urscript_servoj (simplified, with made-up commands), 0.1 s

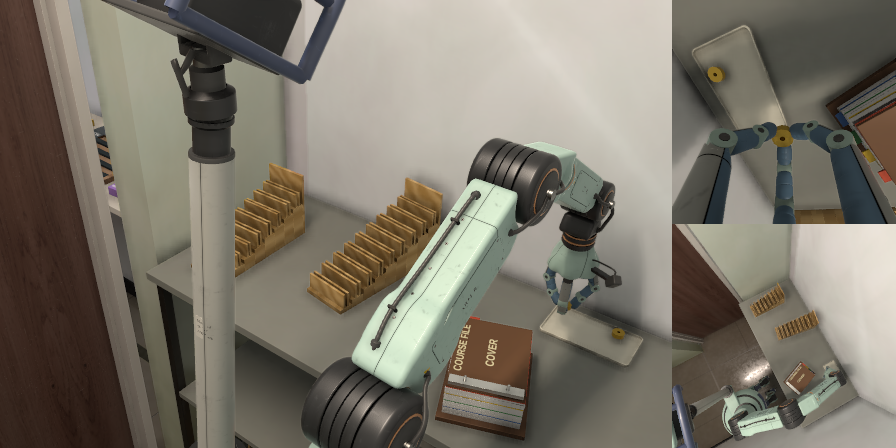R joints 4 46 71 1 54 -134, 624 -41 105, 5 0 -100, -65 76 -4, 17, tips 0 -18 145, 13 8 145, -14 8 145. Torso joints 300. Base. Camera -500 -321 949, 68 51 -53, 61 -79 0
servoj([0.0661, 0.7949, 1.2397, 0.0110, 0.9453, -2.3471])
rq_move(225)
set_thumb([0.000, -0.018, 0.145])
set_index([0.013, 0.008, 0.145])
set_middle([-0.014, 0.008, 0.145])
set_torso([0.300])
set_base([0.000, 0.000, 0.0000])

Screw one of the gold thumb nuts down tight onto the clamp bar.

servoj([0.0504, 0.6334, 1.5160, 0.0125, 0.8526, -2.4867])
rq_move(251)
set_thumb([0.000, 0.006, 0.131])
set_index([-0.014, -0.009, 0.124])
set_middle([0.014, -0.009, 0.123])
